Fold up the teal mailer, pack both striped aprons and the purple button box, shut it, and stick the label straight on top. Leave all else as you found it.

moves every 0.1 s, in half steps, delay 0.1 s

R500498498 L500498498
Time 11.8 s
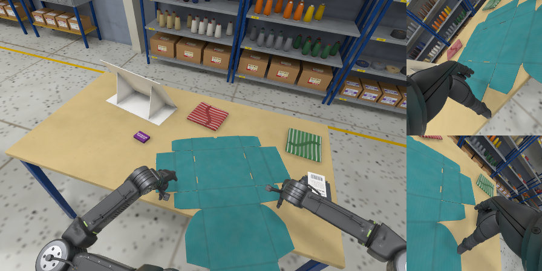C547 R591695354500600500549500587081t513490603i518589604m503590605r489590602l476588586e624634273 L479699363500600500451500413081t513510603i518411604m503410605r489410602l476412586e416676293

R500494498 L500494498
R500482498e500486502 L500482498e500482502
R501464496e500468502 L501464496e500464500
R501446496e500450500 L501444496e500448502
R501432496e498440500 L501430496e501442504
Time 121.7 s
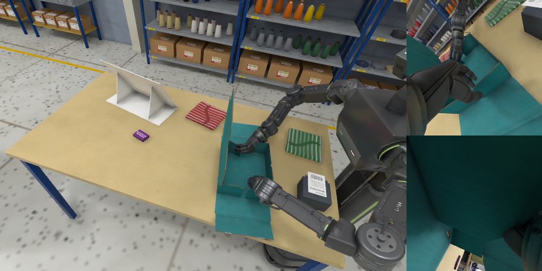C547 R561719432416551515483500402000t508532603i516544606m503543605r490542601l476540592e648680503 L569704359499600503491503400037t512481605i517426606m503437607r489439602l476436592e617642287

L463476354511468498500t500518500m500486499r500481500l501486498e568492443
Rm500499500l500499499 L465484353511468498500t500518500i500493499m500484499r501484500l501487496e562498452
L466496355508468500500t500518498i500496499m500483499r500482500l500487494e551502462
Rl499500500 L472510359506470501500m500487499r500488500e546506469
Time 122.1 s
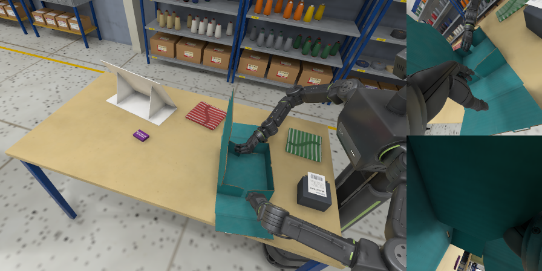C547 R560719432416551515483500402000t508532603i516544606m503543605r490542601l476540592e648680503 L564701337499600509508509401077t512504605i517413605m503417606r490417602l477420590e627641279

L477534364502472500500e535510479
L484556369498476500500
Rl502498499 L487574372494476499500
L492578379494478499500
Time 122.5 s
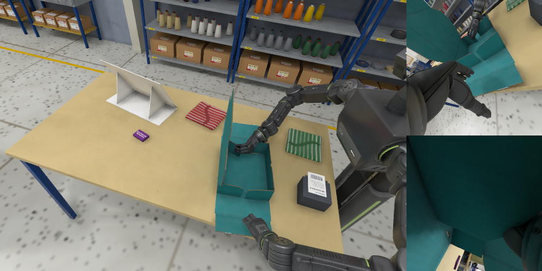C547 R560719432416551515483500402000t508532603i516544606m503543605r490542601l475541592e648680503 L561708317498600509522509403081t512510603i517411604m503410605r489410602l476412586e632643277

L495560413494484499500
L497536448
Rl500499500
hold
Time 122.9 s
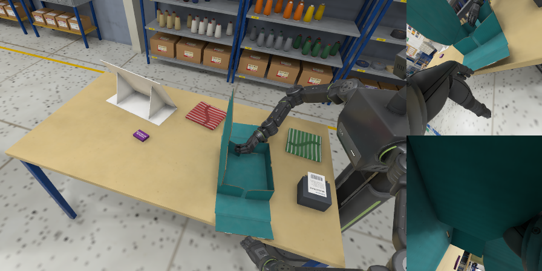C547 R560719432416551515483500402000t508532603i516544606m503543605r490542601l476540592e648680503 L560715305498600507528508404081t512510603i517411604m503410605r489410602l476412586e633646277

Rl499500500
hold
hold
Rl498499500
Rl502498499 L500498502
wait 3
Rl500499500 Lt500503499i500496498m500499500
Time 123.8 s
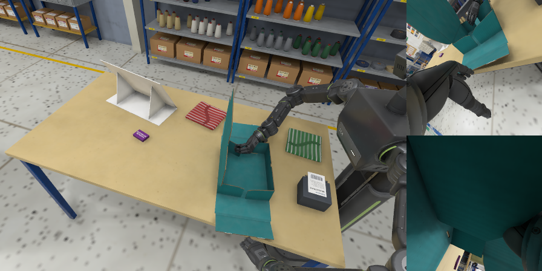C547 R560719432416551515482500402000t508532603i516544606m503543605r490542601l476540592e648680503 L560715305498600507528507404081t512510603i517411604m503410605r489410602l476412586e632646277

Lt501510496i500489495m500493497r500496498l500498499
Rl499499500 Lt500516491i500483489m500487492r500490494l500494496
Lt500517488i500483487m500486490r500483489l499487490
Lt499512490i500490492m500487490l498486487
Rl498499500 Lt500506494i500494494m500491493l499491491
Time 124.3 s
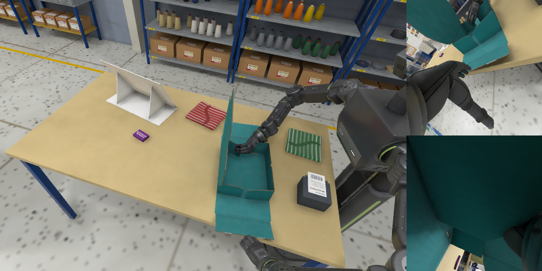C547 R560719432416551515482500402000t508532603i516544606m503543605r490542601l475541592e648680503 L560715305498600507528507404081t513528593i517394593m503397596r489397594l476404579e632646277

Lr500494495
Ll499497496
Rl502498499 L502504500t500500499l499497496
L506528499498498500500
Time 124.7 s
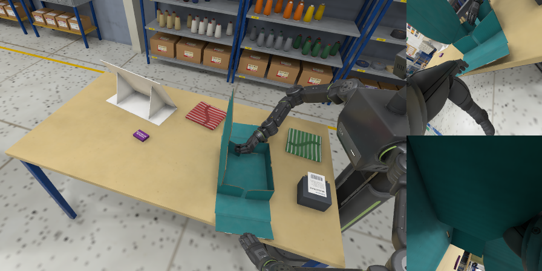C547 R560719432416551515482500402000t508532603i516544606m503543605r490542601l475541593e648680503 L560715305498600507528507404081t513531590i517390590m503390591r489389588l475398574e632646277

L511556498494496499500
L513574499490496498500l499497497
Rm501498499l500499500 L510574500488496497500
L508552502490498498500
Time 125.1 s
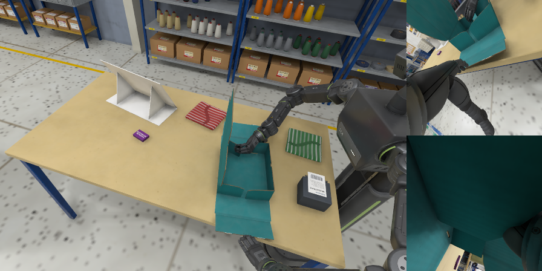C547 R560719432416551515482500402000t508532603i516544606m503543605r490542601l476540592e648680503 L561725305499600503530503405081t512531589i517390589m503390591r489389588l474395571e632649278

hold
Rl499499499
hold
Rm500497499l498500500 L500500500
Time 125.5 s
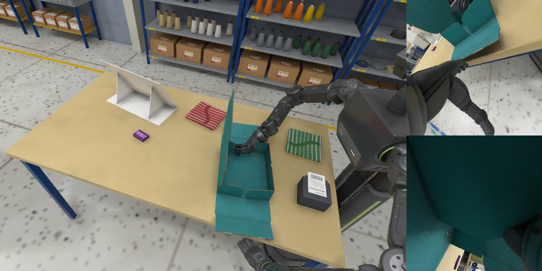C547 R560719432416551515482500402000t508532603i516544606m503543605r490542601l475541592e648680503 L562728305500600500531500405081t512531589i517390589m503390591r489389588l474395570e631650279

hold
Rl502498499
L501500506t500498503i500502503m500503503r500504503l501502502
L504498529t500492507i500508507m500508507r500509507l502506507e498490500
L506498557t500489509i500511509m500512509r500513509l502508509e494488501
Rl500499500 L509496578t500490507i500514509m500513508r500513509l502508508
